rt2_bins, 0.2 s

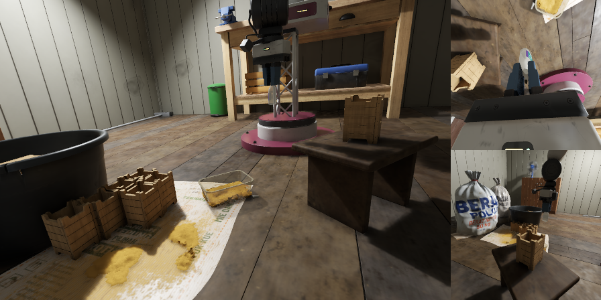R 674 81 371, 0 -1 -100, -24 -97 1, 11. Camera 1355 244 377, -86 -43 -29, -42 90 -9

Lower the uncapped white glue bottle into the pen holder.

0 129 170 140 128 128 128 230
